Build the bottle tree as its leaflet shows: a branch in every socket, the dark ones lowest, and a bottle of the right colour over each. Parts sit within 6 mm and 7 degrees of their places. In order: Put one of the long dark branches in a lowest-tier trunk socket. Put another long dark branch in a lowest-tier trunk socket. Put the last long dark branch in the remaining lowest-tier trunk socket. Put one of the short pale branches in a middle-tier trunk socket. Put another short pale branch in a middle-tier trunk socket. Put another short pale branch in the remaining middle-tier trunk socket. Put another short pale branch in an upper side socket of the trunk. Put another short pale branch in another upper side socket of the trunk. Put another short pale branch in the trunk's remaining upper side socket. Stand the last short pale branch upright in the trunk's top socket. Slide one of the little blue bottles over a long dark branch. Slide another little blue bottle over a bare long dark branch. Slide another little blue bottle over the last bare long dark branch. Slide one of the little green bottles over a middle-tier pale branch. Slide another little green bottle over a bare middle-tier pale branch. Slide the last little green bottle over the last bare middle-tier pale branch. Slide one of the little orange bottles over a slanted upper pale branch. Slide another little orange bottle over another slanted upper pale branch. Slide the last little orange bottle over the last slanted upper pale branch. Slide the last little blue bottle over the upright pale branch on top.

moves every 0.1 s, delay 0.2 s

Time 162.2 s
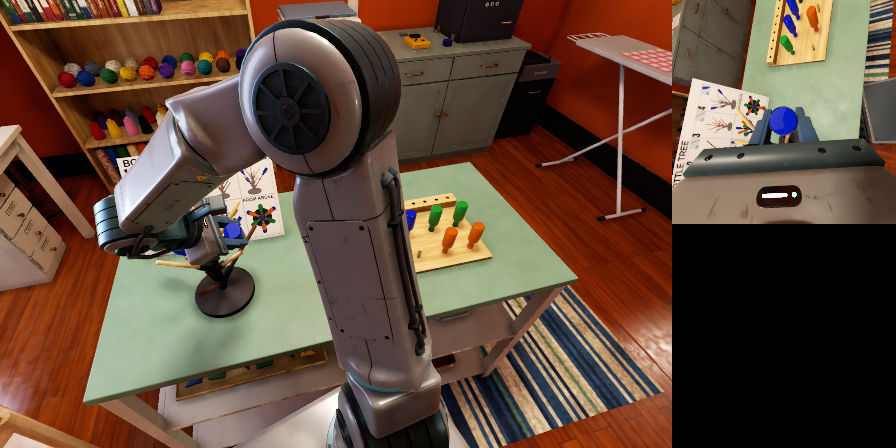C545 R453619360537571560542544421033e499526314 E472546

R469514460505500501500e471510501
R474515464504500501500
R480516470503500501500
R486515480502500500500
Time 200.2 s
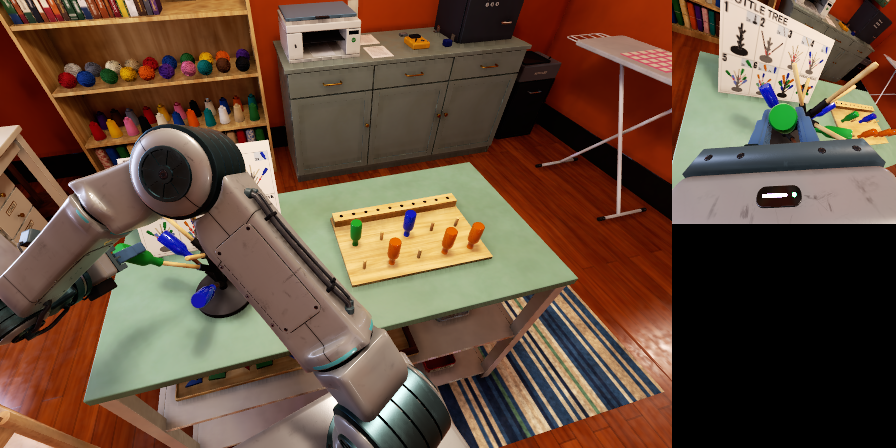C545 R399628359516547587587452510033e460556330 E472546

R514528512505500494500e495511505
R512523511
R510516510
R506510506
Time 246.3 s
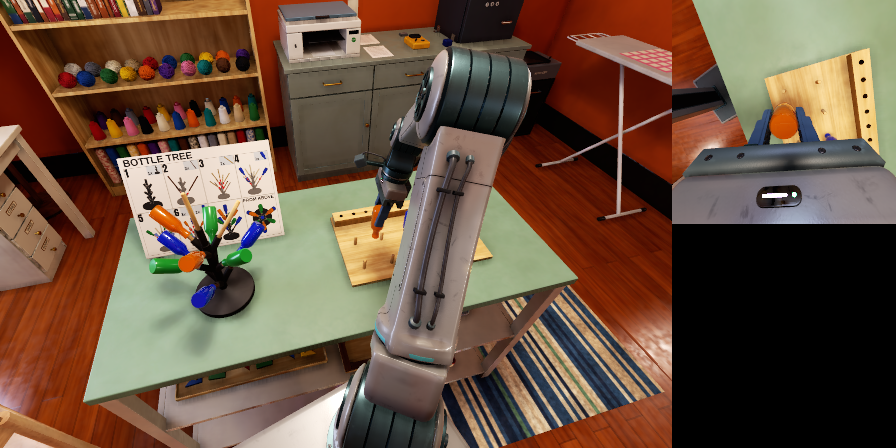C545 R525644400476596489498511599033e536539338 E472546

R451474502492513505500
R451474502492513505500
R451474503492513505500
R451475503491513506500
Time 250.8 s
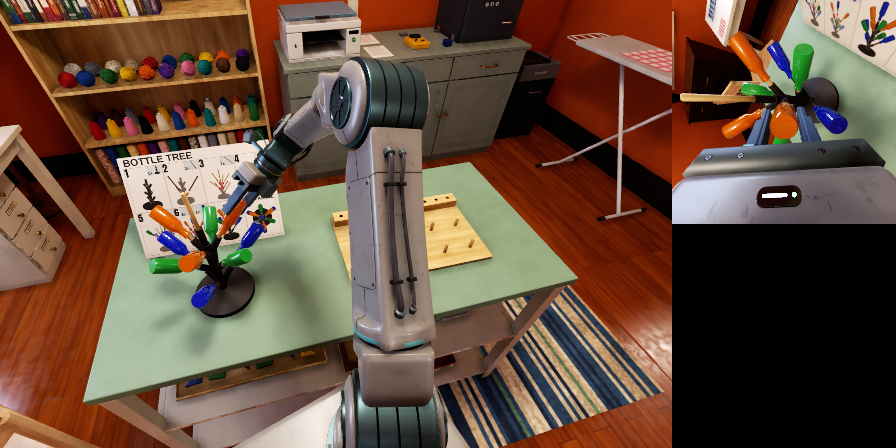C545 R441630390434569469536565567051e514544347 E472546

R500501502
R505495505
R511488509
R517481513
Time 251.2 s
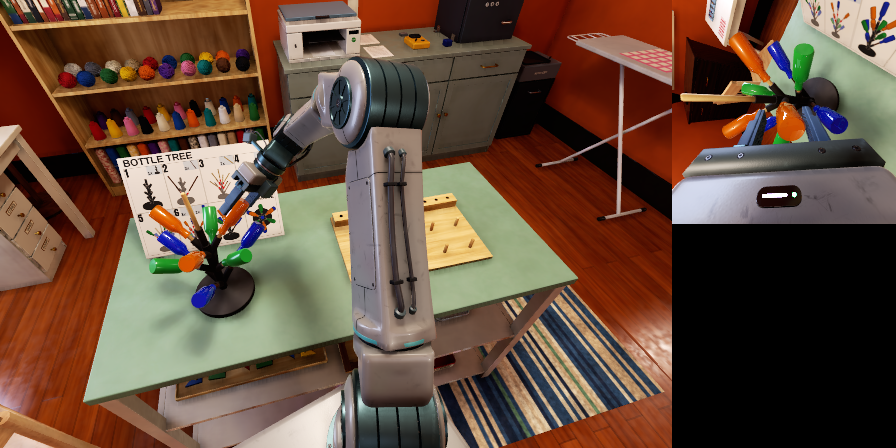C545 R441630390434569469536565567052e514544347 E472546

R521480514500500500504
R530490515501501498500
R540502515502501496500
R549511516503502494500
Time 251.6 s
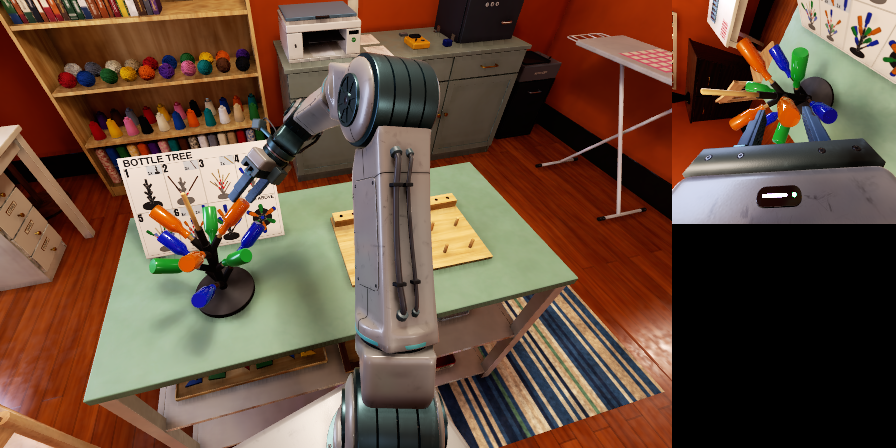C545 R448622394434569469536565567054e516542345 E472546

R552516517504503492500
R553518517505504491500
R553519517506504490500
R553520517506503490500
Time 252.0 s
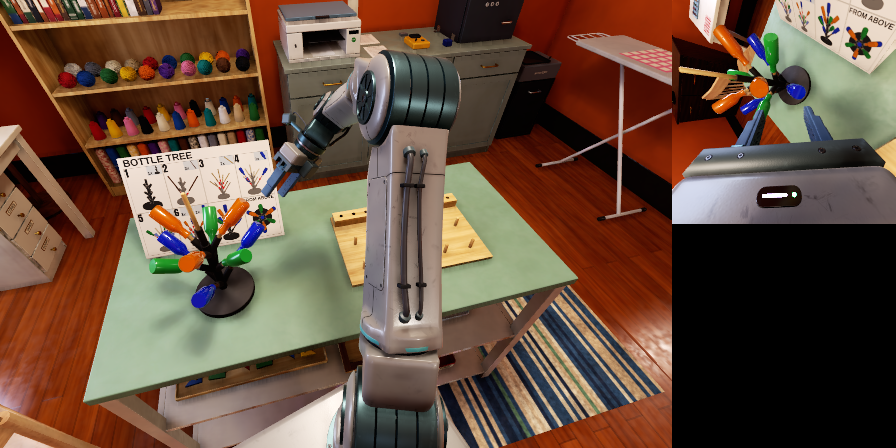C545 R467625400439575474543558569056e522541344 E472546

R553520518505503490500
R552522519505503490500
R551523519505504490500
R551523518506504490500
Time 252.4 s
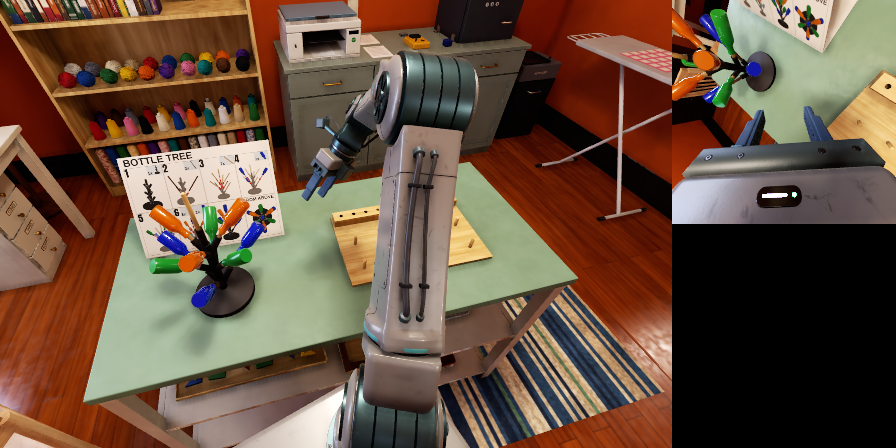C545 R490633407449585484554546571056e527542344 E472546

R552524518506504490500
R551525517505503490500
R551525517505503490500
R552524517506504490500
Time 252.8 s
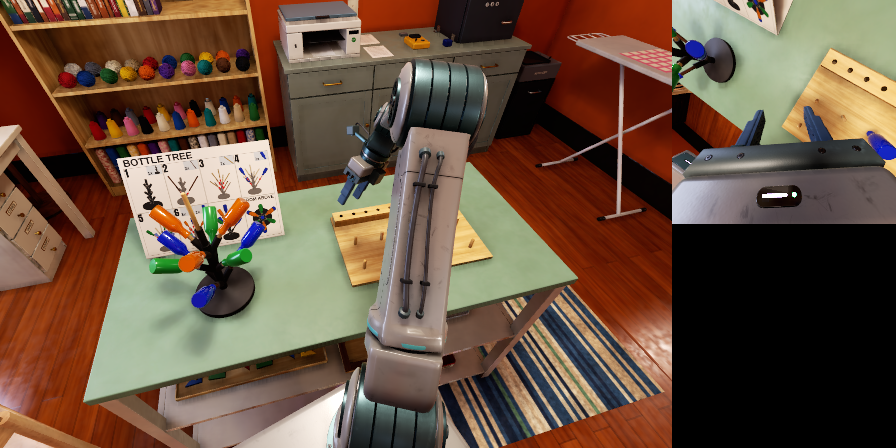C545 R513642415461592494564531570056e531545347 E472546

R552524516506504490500
R551525516506504490500
R550524516506503491500
R544522514505503492500
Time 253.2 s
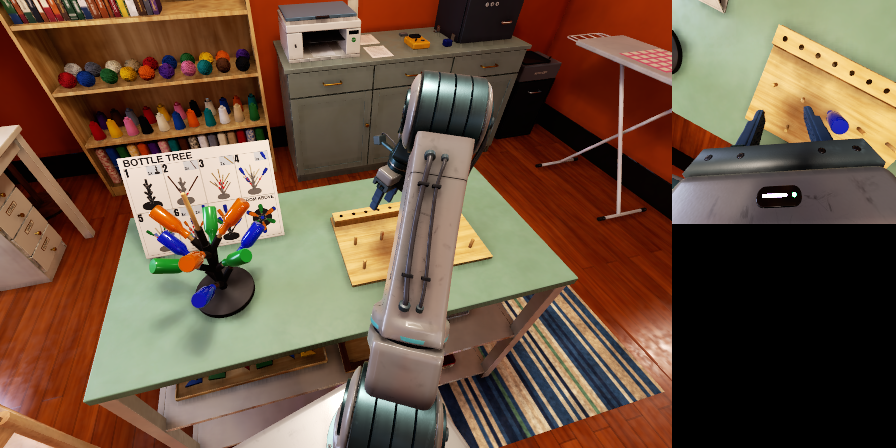C545 R535652422475597503571516569056e536550350 E472546

R537520512504503493500
R525516509
R516512506501501498500
R508508503
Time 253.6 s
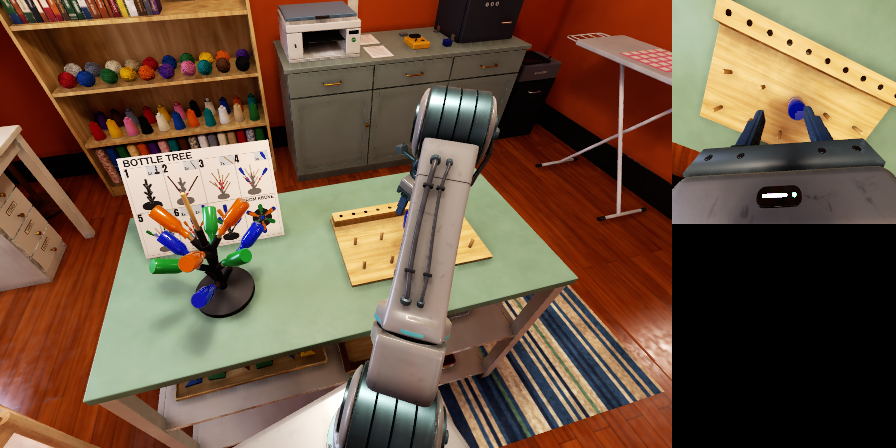C545 R554661427486598511575503566056e540556354 E472546

hold
hold
hold
R497512503
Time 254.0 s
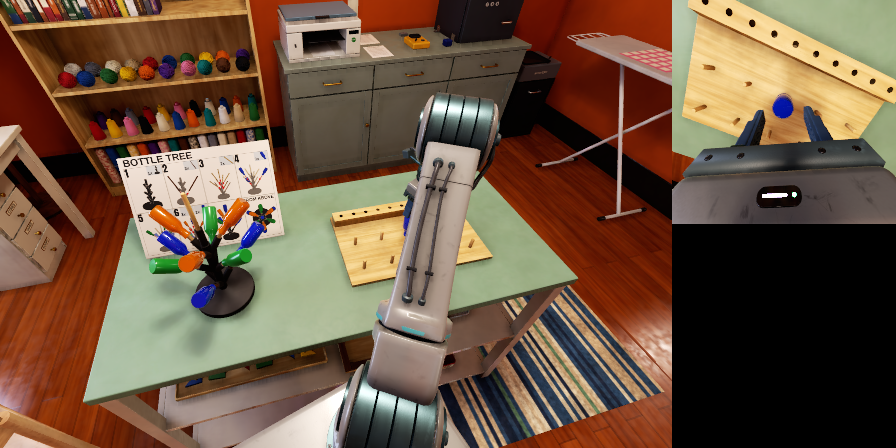C545 R559664428488599512575501566056e542558356 E472546

R495522504500499499500
R496528504
R498526503
R499519502
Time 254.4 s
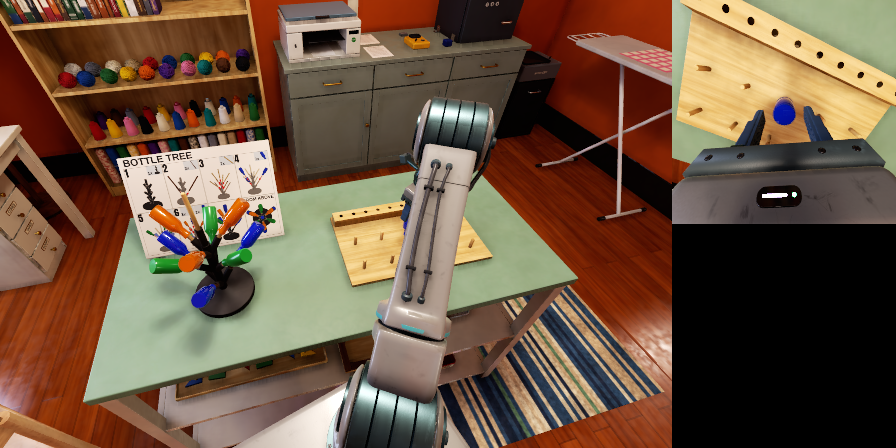C546 R557670429489599512575500566056e542561357 E472546

R499512502500500500460
R499507502500500500460
R499504502500500500460
hold
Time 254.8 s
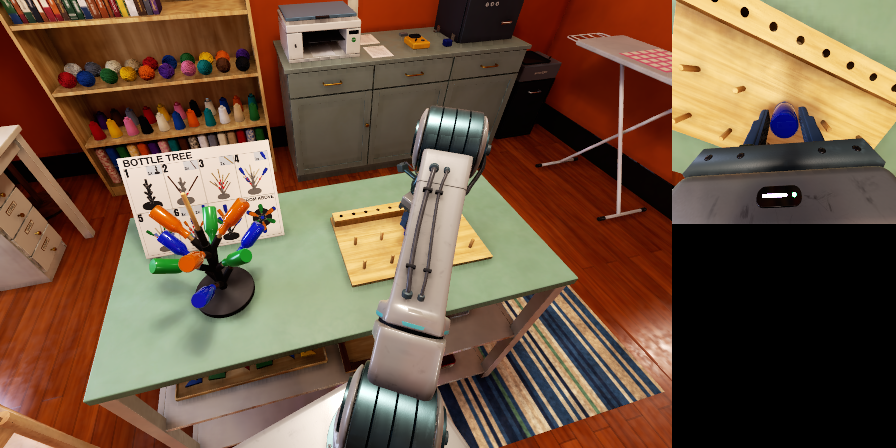C545 R557677430489599512575500566033e543565360 E472546

hold
R499493502
R499482502
R500470501
R497464500
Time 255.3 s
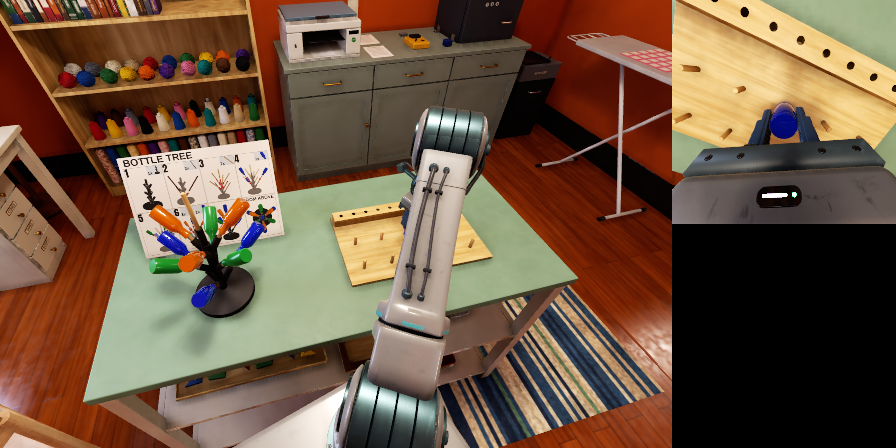C546 R557676430489599512575500566033e543565360 E472546

R487464497
R474468492500499500500
R463470488500497500500
R459470486499495500500
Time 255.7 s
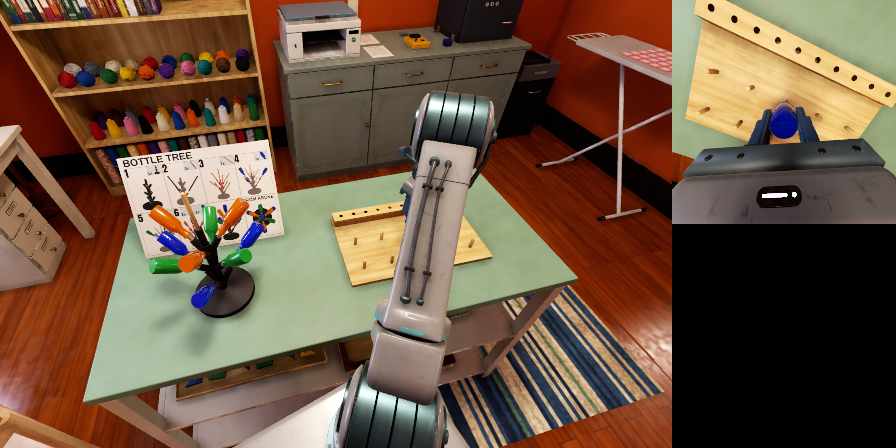C545 R555661429489599513575500566033e540556355 E472546

R456471485499495500500
R455473484500495501500
R455474483500494501500
R455475484499494500500
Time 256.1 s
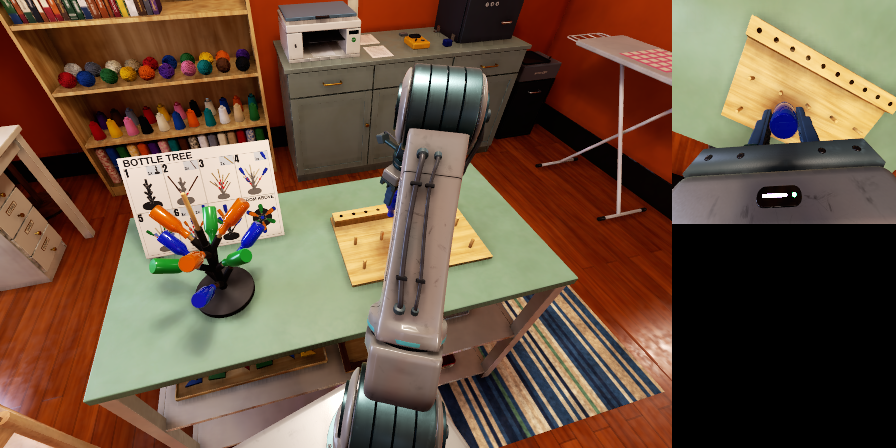C545 R538648422488599512571500570033e531544346 E472546

R455476484499495500500
R454477483499495500500
R454477482499494500500
R453477482500494500500
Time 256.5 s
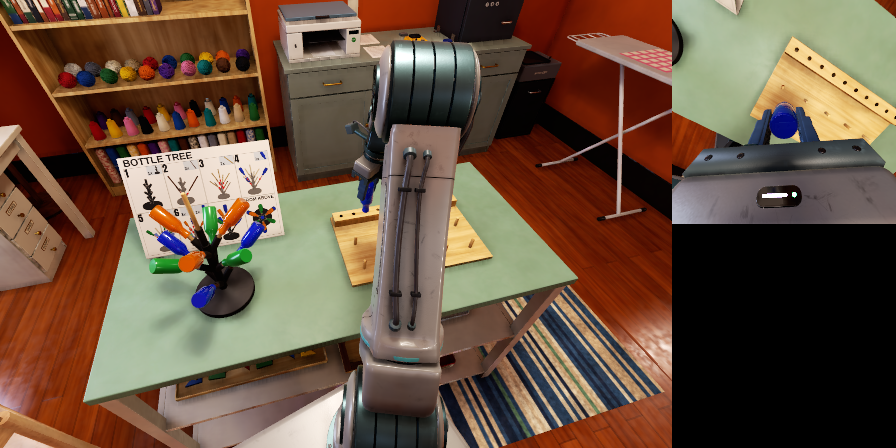C546 R519637415487599511565500576033e523536336 E472546

R453478483500495501500
R453478482499495501500
R453478482499495500500
R453477483500494500500
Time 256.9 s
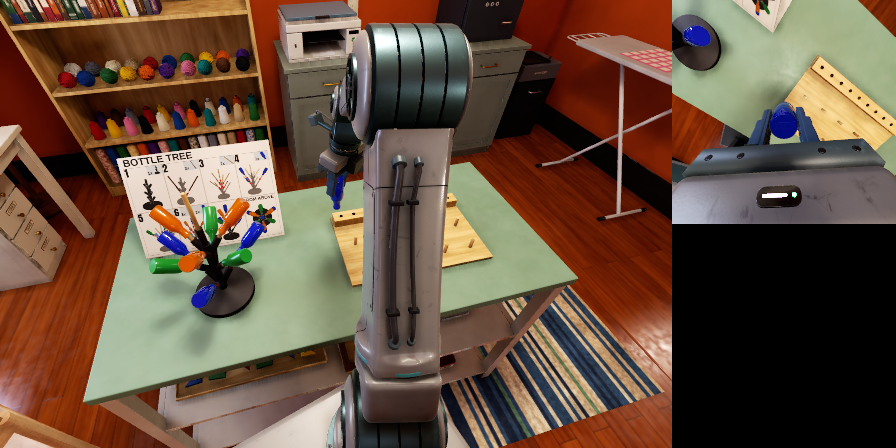C545 R499626406486599510559500581033e516530327 E472546

R454476483500494500500
R455475484499495500500
R454475484499495501500
R454475485500494501500
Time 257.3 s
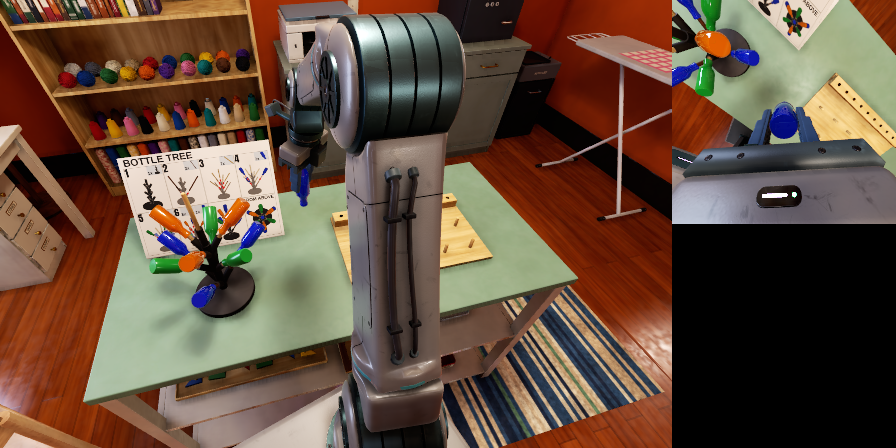C545 R480616398486599509552500586033e511526319 E472546

R454475484500494500500
R455474485500495500500
R455473485499495500500
R455472485499494500500
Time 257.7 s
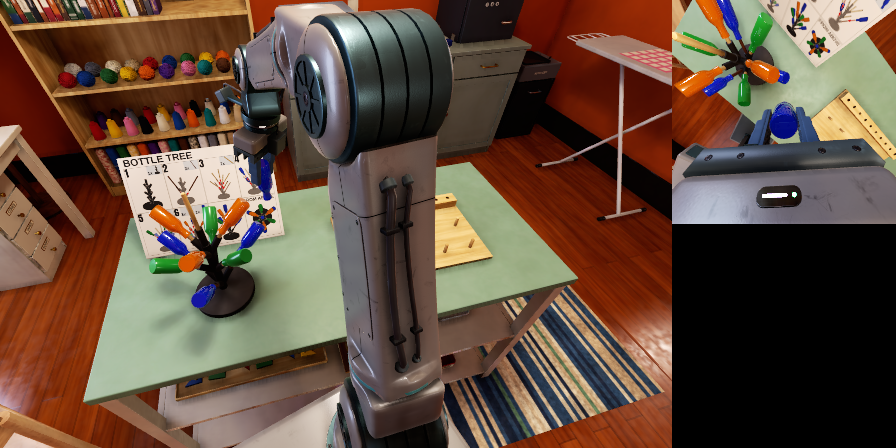C545 R460604390485599507545501589033e507525315 E472546

R455473486500494500500
R455474486500495501500
R460477488500496501500
R466482490500497500500
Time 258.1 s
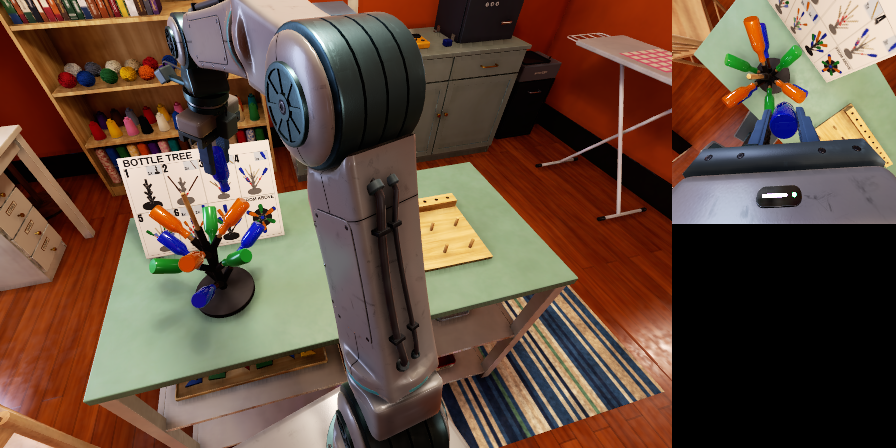C545 R441592383485599505537501593033e502526315 E472546

R474488493500498500500
R482494496
R491498499
hold
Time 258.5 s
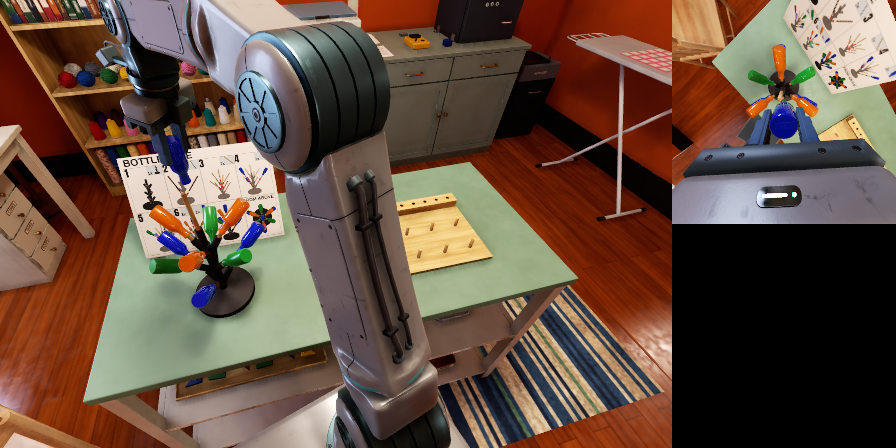C545 R427584378484599505533501594033e496528317 E472546

R499501501
hold
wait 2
R499509500500500500507
R499517499
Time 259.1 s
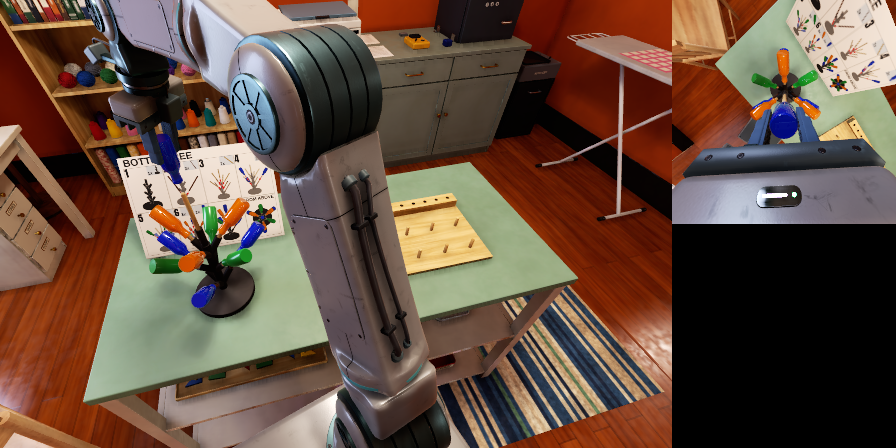C545 R425583377484599505533501595033e495528317 E472546

R499517500
R500512501
R500508501
R499507501
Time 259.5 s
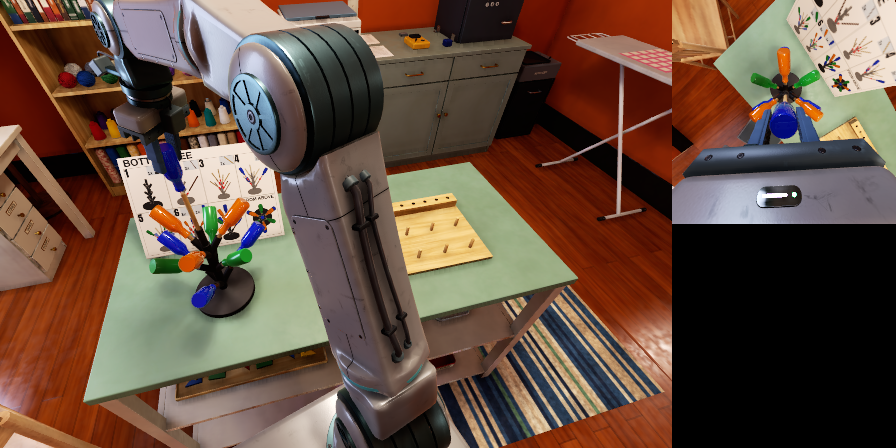C545 R425588377484599505533501595034e495528317 E472546

R499509502
R499514502
R499523502
R499531501
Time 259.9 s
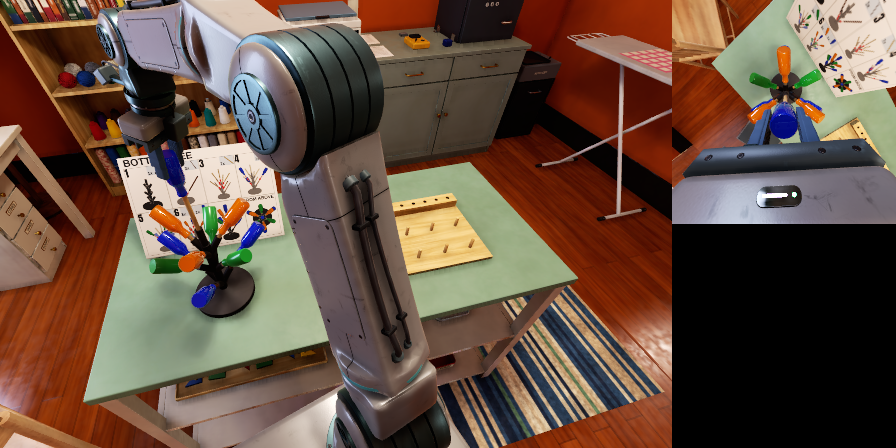C545 R425591377484599505533501595034e495528317 E472546

R500535501
R500533501
R500527502
R499521502
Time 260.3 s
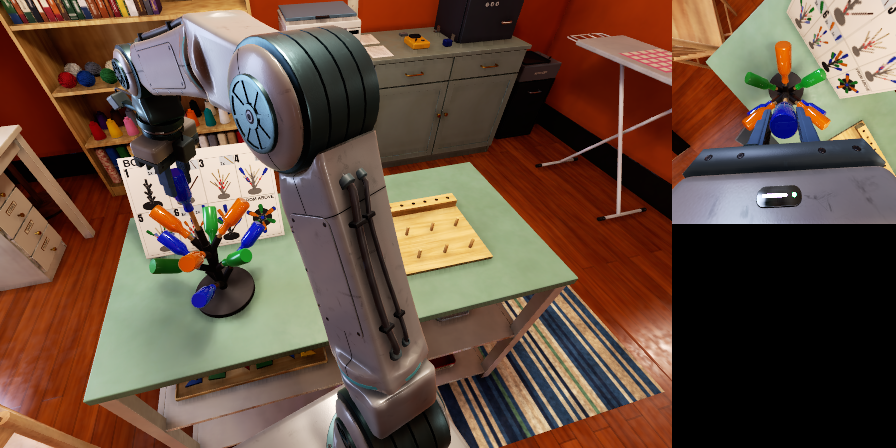C545 R425603377484599505533501595034e495529318 E472546

R499514501
R499507501
R499503501
hold
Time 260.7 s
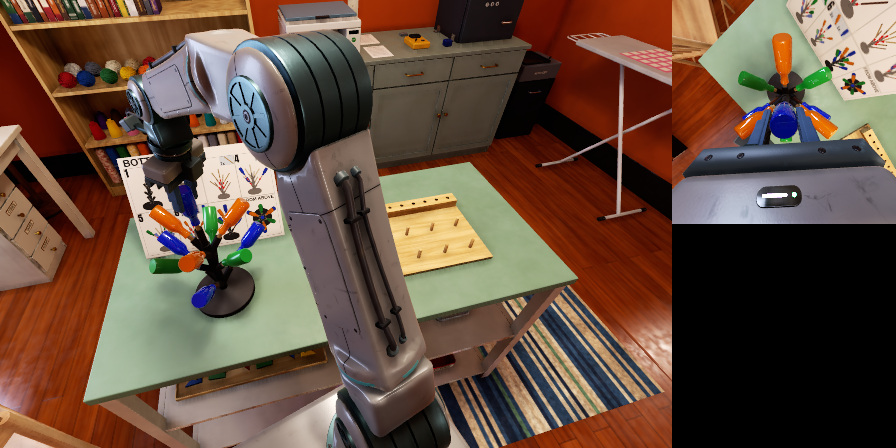C545 R425612377484599505533501595034e494530320 E472546

hold
hold
R500501501500500500518
hold
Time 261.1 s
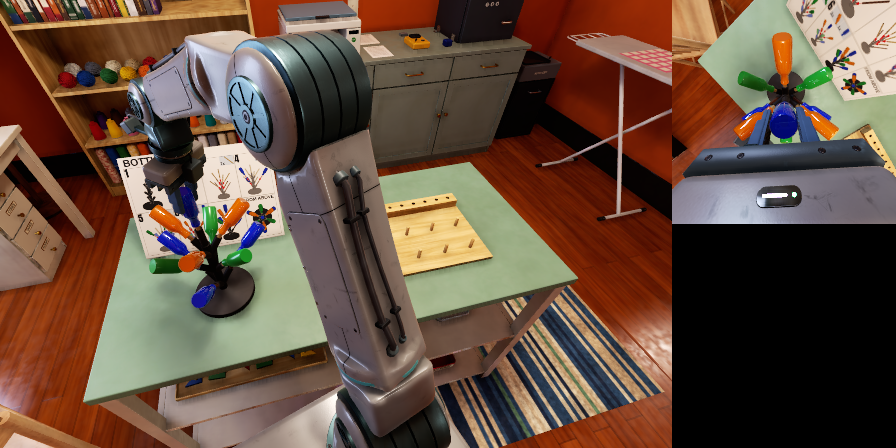C545 R425612377484599505533501595034e494530320 E472546

hold
hold
R499496502
R500487501
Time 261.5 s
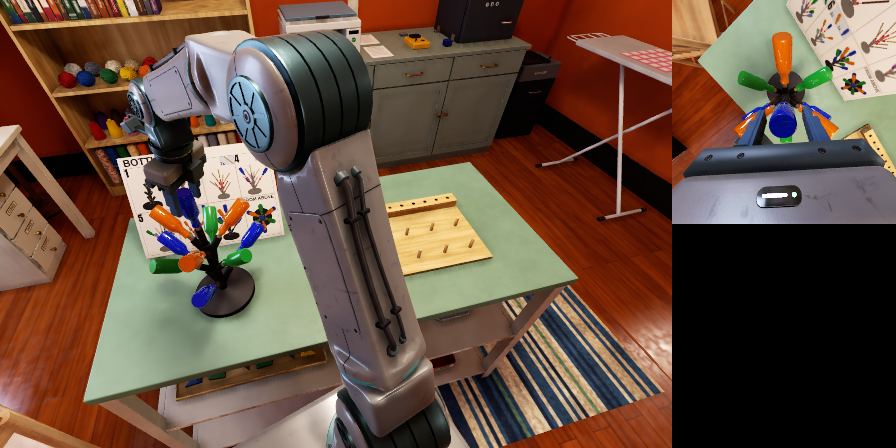C545 R425612377484599505533501595052e494530320 E472546

R501477501
R502471501
R504468498500500500528
R508467493
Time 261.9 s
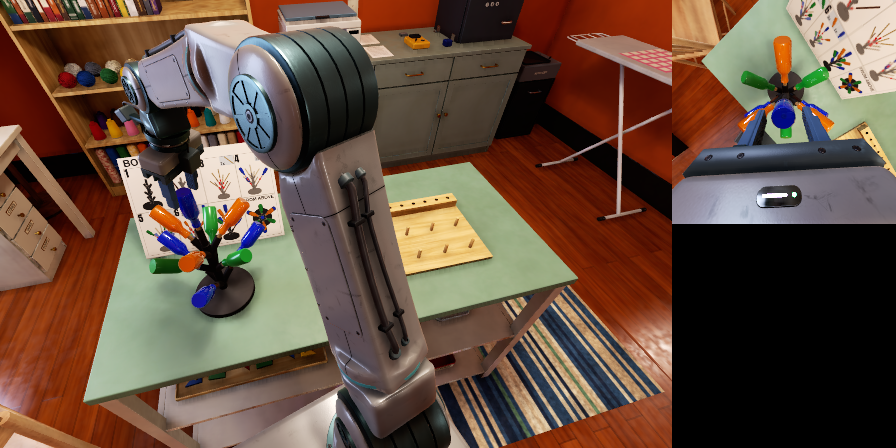C545 R426605377484599505533501595052e495529319 E472546

R515470486
R521476479
R524483474
R526488472
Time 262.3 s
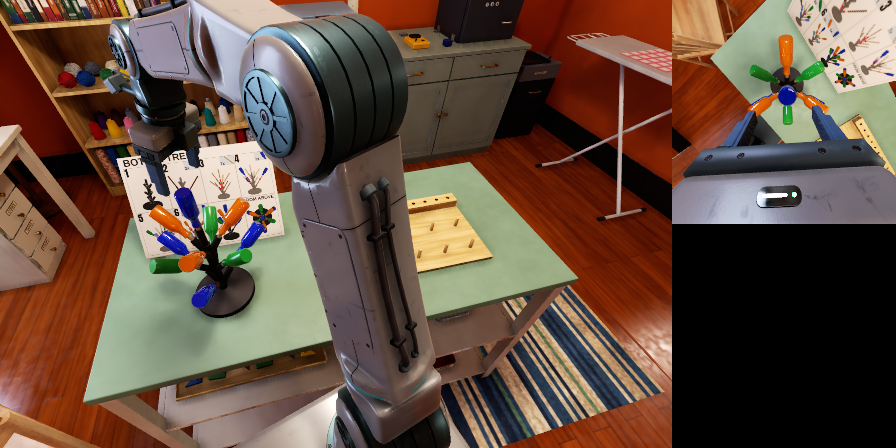C545 R431591372483598505533500594080e499525312 E472546

R525493474
R521496478
R513498486
R505500495
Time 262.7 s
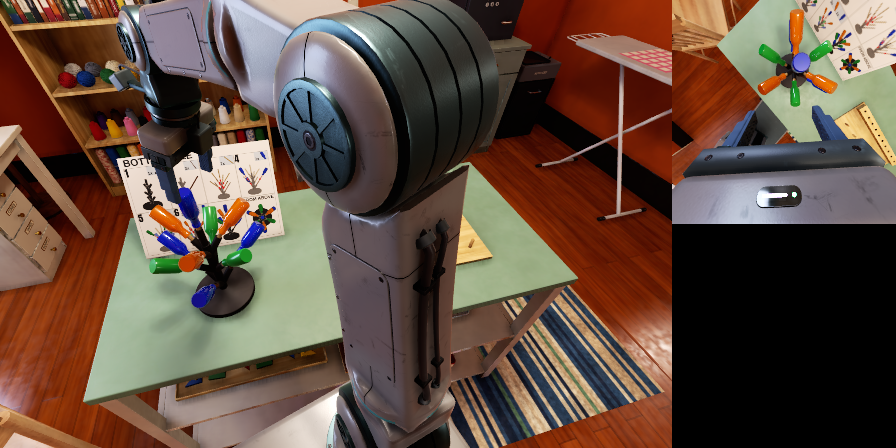C545 R442586360483598506533500594080e507520298 E472546

hold
hold
hold
hold
